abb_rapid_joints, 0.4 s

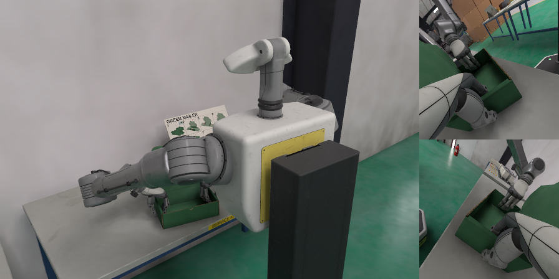R joints 78 45 -127 96 35 5 37, 572 -122 834, 0 0 -100, 18 98 0, 5, tips 17 38 134, 25 59 135, 6 59 135, -11 59 131. L joints 54 38 -76 58 -61 56 89, 616 117 834, 0 0 -100, 18 98 0, 10, tips 16 -37 134, 25 -63 136, 6 -63 136, -11 -65 131. Torso joints 833. Base. Camera -629 612 1726, 79 -48 -39, -53 -84 -3
T_ROB_R: MoveAbsJ [77.9,45.5,-126.9,95.9,34.7,5.3,37.1], vmax, fine, tool0;
T_ROB_R: g_MoveTo 4.8;
T_ROB_R: Set_thumb [16.6,38.2,133.5];
T_ROB_R: Set_index [25.0,59.2,135.3];
T_ROB_R: Set_middle [6.2,59.3,135.0];
T_ROB_R: Set_ring [-11.4,59.1,131.1];
T_ROB_L: MoveAbsJ [54.1,37.6,-76.1,57.6,-61.1,55.8,88.8], vmax, fine, tool0;
T_ROB_L: g_MoveTo 10.0;
T_ROB_L: Set_thumb [16.3,-37.0,134.2];
T_ROB_L: Set_index [25.1,-62.9,135.9];
T_ROB_L: Set_middle [6.5,-63.4,135.9];
T_ROB_L: Set_ring [-11.1,-65.2,131.0];
Set_torso [832.8];
Set_base [0.0,0.0,0.0];

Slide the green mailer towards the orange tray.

T_ROB_R: MoveAbsJ [82.7,43.3,-137.6,88.4,33.7,19.4,36.7], vmax, fine, tool0;
T_ROB_R: g_MoveTo 0.0;
T_ROB_R: Set_thumb [10.6,52.6,128.8];
T_ROB_R: Set_index [24.1,52.0,132.7];
T_ROB_R: Set_middle [5.9,54.7,133.3];
T_ROB_R: Set_ring [-11.4,57.1,129.9];
T_ROB_L: MoveAbsJ [54.7,36.8,-77.9,62.7,-64.3,48.1,100.3], vmax, fine, tool0;
T_ROB_L: g_MoveTo 0.0;
T_ROB_L: Set_thumb [17.0,-44.4,132.5];
T_ROB_L: Set_index [24.1,-56.8,133.9];
T_ROB_L: Set_middle [6.5,-60.8,134.2];
T_ROB_L: Set_ring [-11.0,-65.5,130.9];
